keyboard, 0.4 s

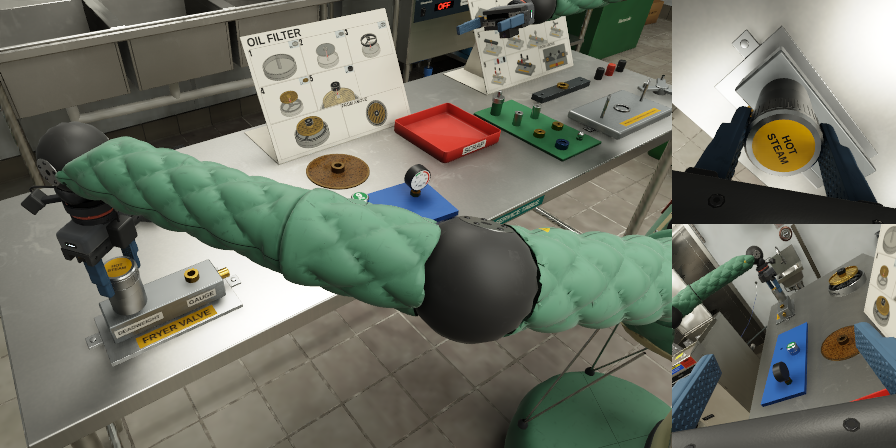R 339 377 1190, -79 7 -61, -56 31 77, 110. L -326 544 546, 0 100 0, 32 0 95, 53. Base. Camera 657, 0 63 78, 100 -1 0

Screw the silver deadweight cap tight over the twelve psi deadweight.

L> e47 x10
